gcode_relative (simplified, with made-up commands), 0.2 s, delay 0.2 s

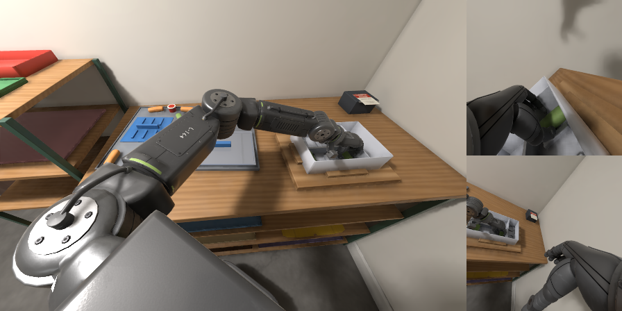R 399 -318 389, 0 0 -100, 100 0 0, 81, tips 13 -10 103, 18 89 104, 3 90 105, -11 90 102, -24 88 86. L 644 -102 55, 22 -30 -93, -55 75 -37, 16, tips 12 -21 104, 12 -62 106, 5 -37 53, -8 -36 47, -18 -35 43. Base. Head 33 48. Camera 119 41 469, 56 36 -75, 54 -84 0

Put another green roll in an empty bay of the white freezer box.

T2 G91 G1 X-1.0 Y0.8 Z10.2 A0.0 B0.0 C0.0 S24.1
